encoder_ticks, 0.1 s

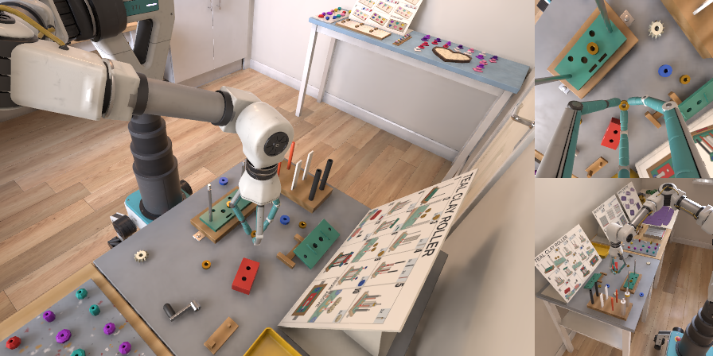R joints 109 32 -118 107 96 -67 55, 583 -104 44, 0 0 -100, 96 28 0, 16, tips 0 -14 199, 13 7 199, -12 8 200. Torso joints 308. Base. Camera 835 -450 637, -41 60 -69, 76 64 10
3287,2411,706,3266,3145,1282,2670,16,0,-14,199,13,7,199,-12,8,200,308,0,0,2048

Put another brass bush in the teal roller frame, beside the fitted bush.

3336,2451,692,3407,3133,1283,2891,1,0,-10,198,8,5,197,-6,4,198,306,0,0,2048
